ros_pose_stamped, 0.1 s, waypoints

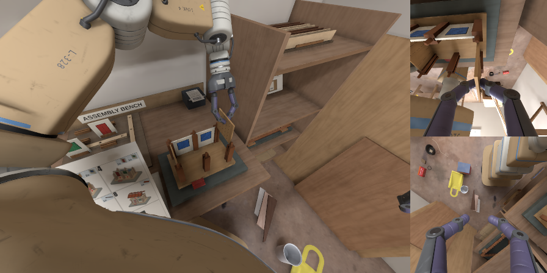R 293 -296 288, -1 0 -100, 1 100 0, 34, tips 0 -25 146, 0 25 147. L 433 114 227, -35 -34 -87, 75 -66 -4, 0, tips 0 8 145, 0 -7 146. Base. Head 25 50. Camera 89 31 551, 58 27 -77, 42 -91 0
right_pose: {position: {x: 0.2928, y: -0.2957, z: 0.2876}, orientation: {x: -0.003, y: -1.000, z: -0.001, w: 0.004}}
right_gripper: {position: 0.0342}
right_thumb: {thumb_x: 0.0000, thumb_y: -0.0253, thumb_z: 0.1462}
right_index: {index_x: 0.0000, index_y: 0.0255, index_z: 0.1467}
left_pose: {position: {x: 0.4327, y: 0.1139, z: 0.2267}, orientation: {x: 0.880, y: 0.402, z: -0.239, w: 0.084}}
left_gripper: {position: 0.0000}
left_thumb: {thumb_x: 0.0000, thumb_y: 0.0077, thumb_z: 0.1451}
left_index: {index_x: 0.0000, index_y: -0.0068, index_z: 0.1462}
base: {forward: 0.0000, left: 0.0000, turn_left: 0.000}
head: {pan: 0.435, tilt: 0.873}

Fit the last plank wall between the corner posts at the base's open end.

right_pose: {position: {x: 0.2928, y: -0.2958, z: 0.2876}, orientation: {x: -0.002, y: -1.000, z: -0.002, w: -0.003}}
right_gripper: {position: 0.0352}
right_thumb: {thumb_x: 0.0000, thumb_y: -0.0256, thumb_z: 0.1462}
right_index: {index_x: 0.0000, index_y: 0.0254, index_z: 0.1467}
left_pose: {position: {x: 0.4332, y: 0.1140, z: 0.2226}, orientation: {x: 0.878, y: 0.406, z: -0.237, w: 0.086}}
left_thumb: {thumb_x: 0.0000, thumb_y: -0.0182, thumb_z: 0.1290}
left_index: {index_x: 0.0000, index_y: 0.0307, index_z: 0.1188}
base: {forward: 0.0004, left: -0.0003, turn_left: 0.000}
head: {pan: 0.433, tilt: 0.873}
